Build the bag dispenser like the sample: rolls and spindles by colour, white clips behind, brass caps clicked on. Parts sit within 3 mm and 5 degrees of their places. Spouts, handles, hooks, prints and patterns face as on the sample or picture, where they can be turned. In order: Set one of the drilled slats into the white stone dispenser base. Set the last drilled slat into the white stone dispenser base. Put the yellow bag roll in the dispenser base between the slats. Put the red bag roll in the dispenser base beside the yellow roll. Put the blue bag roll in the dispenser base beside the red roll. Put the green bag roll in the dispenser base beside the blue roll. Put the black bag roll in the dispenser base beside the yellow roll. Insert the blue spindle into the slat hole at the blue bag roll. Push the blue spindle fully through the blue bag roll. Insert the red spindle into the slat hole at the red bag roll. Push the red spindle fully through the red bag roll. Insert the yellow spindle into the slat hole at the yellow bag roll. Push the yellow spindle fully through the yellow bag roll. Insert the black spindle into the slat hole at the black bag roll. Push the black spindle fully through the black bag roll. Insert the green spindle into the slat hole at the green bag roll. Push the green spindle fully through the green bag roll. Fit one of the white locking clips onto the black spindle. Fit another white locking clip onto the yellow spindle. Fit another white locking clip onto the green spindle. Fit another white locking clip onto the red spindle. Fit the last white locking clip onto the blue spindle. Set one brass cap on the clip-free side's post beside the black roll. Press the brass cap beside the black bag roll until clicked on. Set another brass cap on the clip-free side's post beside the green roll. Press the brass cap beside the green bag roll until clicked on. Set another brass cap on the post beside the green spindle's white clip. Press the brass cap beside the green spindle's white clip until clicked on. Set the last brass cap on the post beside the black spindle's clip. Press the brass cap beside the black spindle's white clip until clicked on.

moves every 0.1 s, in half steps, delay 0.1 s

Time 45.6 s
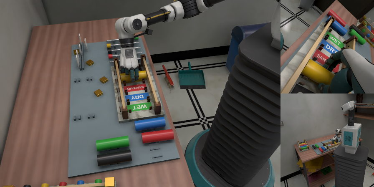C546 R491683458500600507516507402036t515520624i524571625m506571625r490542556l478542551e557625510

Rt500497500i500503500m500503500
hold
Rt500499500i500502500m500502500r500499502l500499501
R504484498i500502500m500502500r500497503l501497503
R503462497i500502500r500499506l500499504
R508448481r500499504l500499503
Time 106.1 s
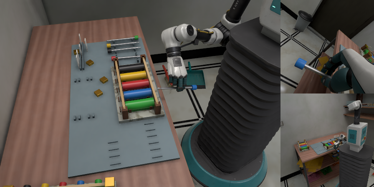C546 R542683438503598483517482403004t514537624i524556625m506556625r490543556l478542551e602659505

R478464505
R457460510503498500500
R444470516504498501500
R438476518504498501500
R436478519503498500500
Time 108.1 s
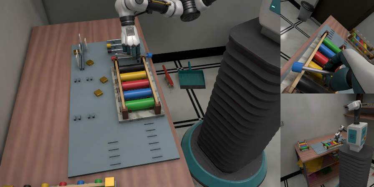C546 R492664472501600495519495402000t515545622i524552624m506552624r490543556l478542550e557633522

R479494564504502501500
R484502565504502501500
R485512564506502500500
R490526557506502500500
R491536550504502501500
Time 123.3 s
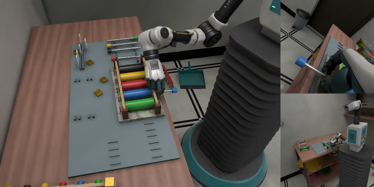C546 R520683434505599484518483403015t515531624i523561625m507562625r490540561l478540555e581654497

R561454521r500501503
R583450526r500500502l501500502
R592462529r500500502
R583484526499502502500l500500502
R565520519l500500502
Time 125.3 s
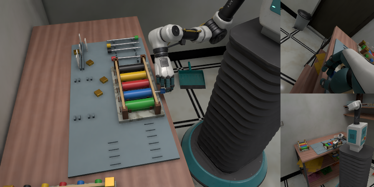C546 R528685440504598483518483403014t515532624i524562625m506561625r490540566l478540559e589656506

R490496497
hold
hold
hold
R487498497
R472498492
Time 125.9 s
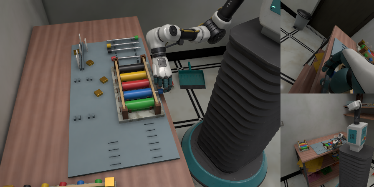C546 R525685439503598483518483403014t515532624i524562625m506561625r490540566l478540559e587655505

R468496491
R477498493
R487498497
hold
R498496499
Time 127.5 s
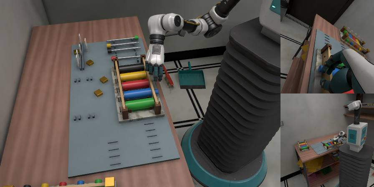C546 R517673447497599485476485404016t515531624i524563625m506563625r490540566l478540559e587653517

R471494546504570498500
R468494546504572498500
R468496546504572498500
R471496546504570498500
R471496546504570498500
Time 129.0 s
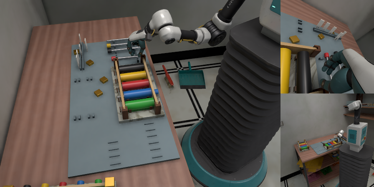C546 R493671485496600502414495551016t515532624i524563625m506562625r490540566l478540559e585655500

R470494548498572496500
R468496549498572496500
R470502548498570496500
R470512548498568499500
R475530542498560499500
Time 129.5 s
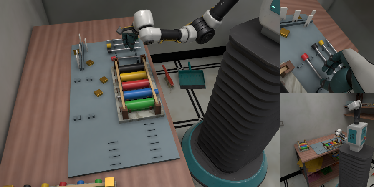C546 R485672498500600501459499591016t515532624i524563625m506562625r490540566l478540559e569648497

R481546531498546499500
R492552519498528499500
R498542509499514502500
R502524501
hold
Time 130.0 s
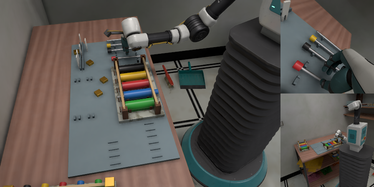C546 R482683503500600499482501598016t515532624i524563625m506562625r490540566l478540559e565645495

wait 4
R503496500
hold
hold
R504504501500500503500
R504514501500500506500
R506526500500502506500
R504530498500502506500
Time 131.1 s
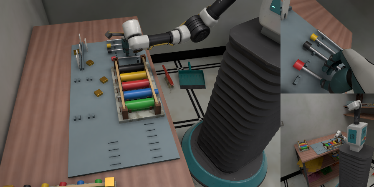C546 R482686503498600500482500598016t515532624i524563625m506562625r490540566l478540559e567647496

R504524498
R503512500t500505500i500496500m500495500
hold
R503502500t500505500i500496500m500495500
Rt500504500i500496500m500495500
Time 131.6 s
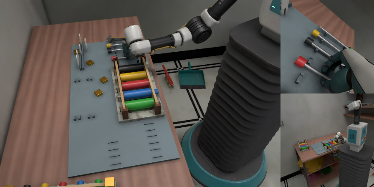C546 R482690503496600500482500598009t515535624i524559625m506558625r490540566l478540559e568647495

Rt500499500i500496500m500499500
Ri499495500
Rt501507498i499499499m500496498r500500499
Rt501515495i499497498m499493497r500500497l501500498
Rt502519493i499495497m499492496
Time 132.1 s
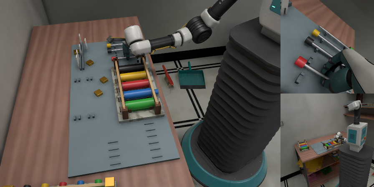C546 R482691503496600500482500598006t515535625i524556625m507556625r490540566l478540559e568647495

Rt501517494r500500497l501500497
R501482498m500491496r500500497
R501458498t501515495r500500497l501500498
R502430491500492503500r500500497l500500498
R507410482500480500500
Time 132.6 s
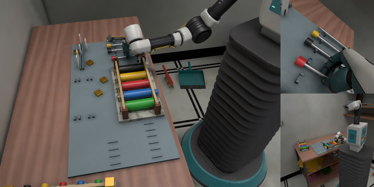C546 R482686503496600500482500598003t515538624i524555624m507556626r490540561l479540556e567647496

R512412468501464498500i499497499r500501497l500500498
R515428455501448498500t501508497m499496498l500501498
R518452445501438498500t499498503i500500502m500499502r500500507l500499506
R520470443500432500500l500499506
R521484444500430500500t500499502i501498501
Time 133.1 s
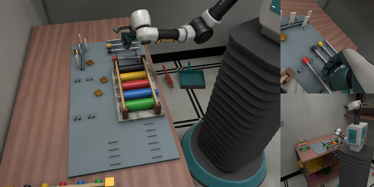C546 R485669493497600499445499584000t515543624i523554625m506552625r490540563l479539557e573650496

R524494444501428498500t500503499i500498499m500497499
R523496451501436498500t500505498i500497499m499496498r500501498l501500499
R516498472500462500500m499497498r500500497l501501498
Rt500505498r500500497l501500497
Rr500500497l500500498
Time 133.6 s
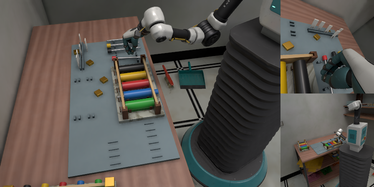C546 R489668482498600499413499549000t515543624i524553625m506551625r490540564l479540558e580654498

Ri499498499m500497499l500500498
R500500503500506500500t500503499i499499499m500498499
R499506510500516500500t500497500i500504500m500504500r500500501l500500501
R495514522500530500500t500490500i500508500m500509499r500500503l500499502
R491522532501544498500t500488500i500509500m500511500r500500504l500499503
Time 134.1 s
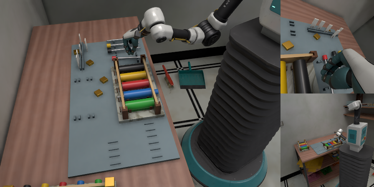C546 R489670485498600498418499558000t515540624i524556625m506555625r490540563l479539557e579653498

R489526538501554498500r500500502l500500502
R487528539501558498500r500500502
R486528541501560498500l500500501
R486526544501558498500
R488526542501556498500
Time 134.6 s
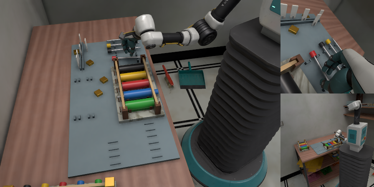C546 R485678495499600500456500590017t515531624i524562625m506563625r490540566l478539559e571650495

R490522536500550500500
R492518528500542500500
R495512522500530500500
R498506514500520500500
hold
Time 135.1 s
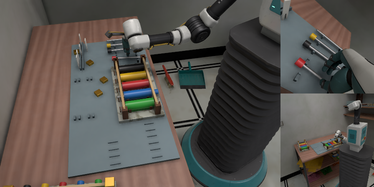C546 R483683502500600500486500599017t516531624i524562625m506563625r490540566l478539559e565645494

R503498500
hold
hold
R503506497500500503500
R503516497500502506500
R505530497500502506500
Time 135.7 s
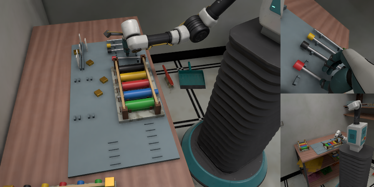C546 R483685502498600500489500599017t516531624i524562625m506563625r490540566l478539559e565646494

R504532498500502506500
R504526498
R503514500t499504500i500496500m500495500
R503506500
R503502500t500504500i500496500m500495500
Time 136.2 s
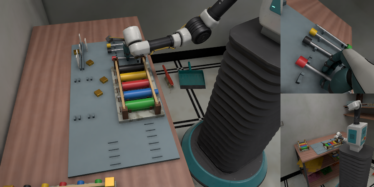C546 R483691502496600500490500599013t515533624i524561625m506560625r490540566l478539559e567647493

Rt500504500i500496500m500495500
Rt500504500i500496500m500495500
R503500497t500499500i500496500m501500500
Rt500504499i499499500m500498499
Rt501510497i499497499m500496498r500500498l501501499
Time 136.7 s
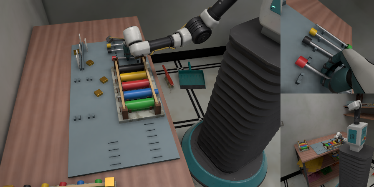C546 R483691502496600500490499599007t515534625i524556626m507557625r490540566l478539559e567647493

Rt502516495i499495498m499493497r500500497l501501497
Rt502517494i499494497
Ri498493497m499492497r500500497l501500497
R503496497i498492497r500500497
R504494498l500500498
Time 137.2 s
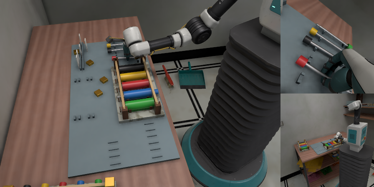C546 R483691502496600500490499599005t515537624i523556625m506556625r491540562l479540555e567647493

R504492498r500500497l500500498
R503486500
R503482500m500492496r500500497l500501498
R503476500
R503472500
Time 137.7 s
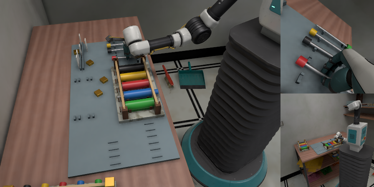C546 R483688502496600500489500599005t515537624i523556625m507556625r491540558l479540553e567647494

R503476500t501515495r499501499l500501499
R503486500
hold
Rr500501499l500501499
hold
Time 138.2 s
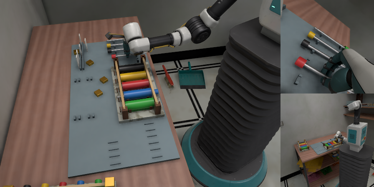C546 R483686502496600500490500599005t515536624i523556625m507556625r490541557l478542551e566646494

R501492498
R501470498i499493497r500502499
R503448497500498500500
R501430490500490500500
R500426482500480500500
R501438474500470500500
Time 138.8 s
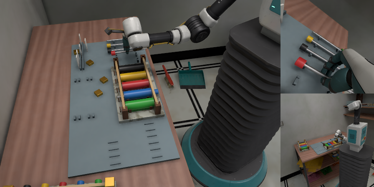C546 R482674500496600500483500599005t515536624i524556625m507556625r490543556l478542551e565645494

R500456469500464500500
R500476466501462498500
R499484467500462500500
R500492466500460500500
R500496466500460500500
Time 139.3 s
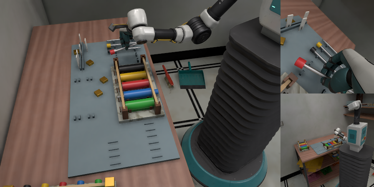C546 R482668493497600499455500589005t515536624i524556625m507556625r490543556l478542551e568647493

R502498467500460500500
R502496470500460500500
R503496469500460500500
R503496469500460500500
R505496470500462500500
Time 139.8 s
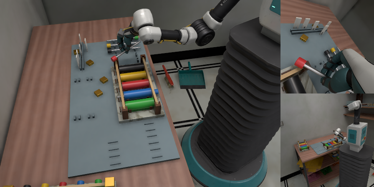C546 R482669484498600498425500566005t515536624i524556625m507556625r490543556l478542551e572650493

R503496471500462500500
R506498471500460500500
R508496472500460500500
R508494472500460500500
R508496475500460500500
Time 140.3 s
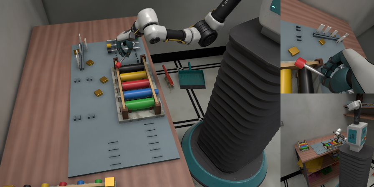C546 R483668477499600498407500536005t515536624i524556625m507556625r490543556l478542551e575652495

R509496474499460502500
R511496475499460502500
R512496476500460500500
R512496476500460500500
R512496476500462500500
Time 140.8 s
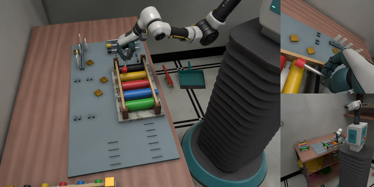C546 R485669471500600498400500502005t515536624i524556625m507556625r490543556l478542551e577652499

R513496479500464500500
R510496488500476500500
Rt500516494i499494498
hold
R501496498500500500500
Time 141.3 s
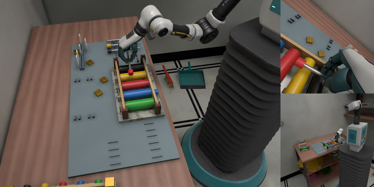C546 R486668468500600498401500485005t515536624i524556625m507556625r490543556l478542551e578652502

hold
hold
R508498491500484500500
R514498483500470500500
R518496482500460500500
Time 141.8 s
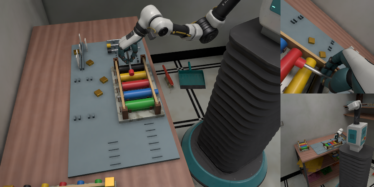C546 R488669466501600499404500472005t515537624i524556625m507556625r490543556l478542551e578652503

R518494482500460500500
R518496482500460500500
R521498481500460500500
R523496483500460500500
R523496483500460500500
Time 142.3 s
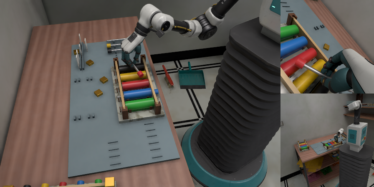C546 R492669463501600499418500443005t515537624i524556625m507556625r490543556l478542551e577651509

R521496484500460500500
R521496484499460502500
R524496484499460502500
R526496485500460500500
R526496485500460500500
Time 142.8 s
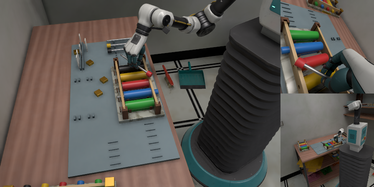C546 R497669459500600500442500418005t515537624i524556625m507556625r490543556l478542551e575649513

R526496485500460500500
R527496487500462500500
R527496487500460500500
R529496485500460500500
R529498485500460500500
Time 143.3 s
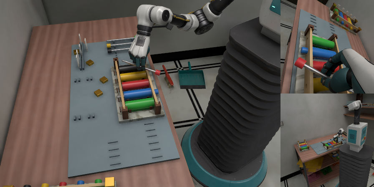C546 R503669456500600500474500403005t515537624i524556625m507556625r490543556l478542551e573648514

R530498486500460500500
R530496486500460500500
R530496486500462500500
R529496488500464500500
R525496490500470500500
